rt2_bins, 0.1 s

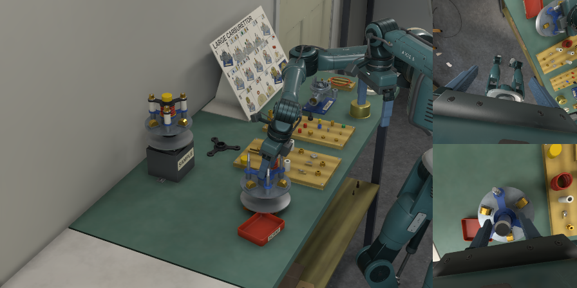R 541 -114 132, 19 -18 -97, -70 -71 -1, 58. L 340 93 393, 0 0 -100, 0 -100 0, 110. Base. Camera 1136 1393 1198, -24 -82 -52, -96 29 -2

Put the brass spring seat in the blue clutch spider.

0 128 128 143 128 128 128 121 128 128 128 128 128 128 0 128 128 128
